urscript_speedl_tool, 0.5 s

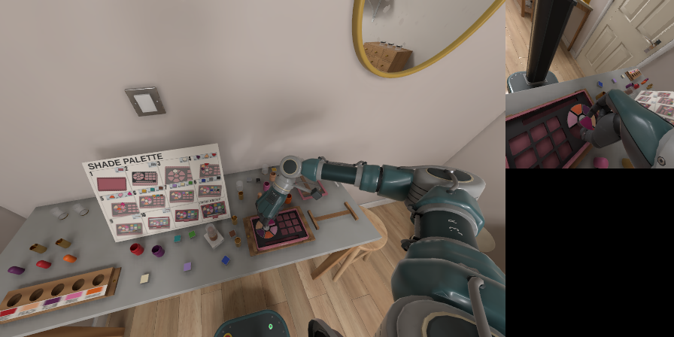R 61 572 286, -1 100 0, -71 -1 -70, 11, tips 15 29 125, 15 66 125, 6 43 71, -10 40 63, -21 39 57. Base. Camera 629, 0 72 69, 100 0 0

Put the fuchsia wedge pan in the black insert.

speedl(in_tool([0.001, -0.016, 0.012, 0.00, 0.00, 0.04]), a=5)
rq_move(255)
set_thumb([0.000, 0.000, 0.000])
set_index([0.000, 0.000, 0.000])
set_middle([0.000, 0.000, 0.000])
set_ring([0.000, 0.000, 0.000])
set_little([0.000, 0.000, 0.000])
set_base([0.000, 0.000, 0.000])
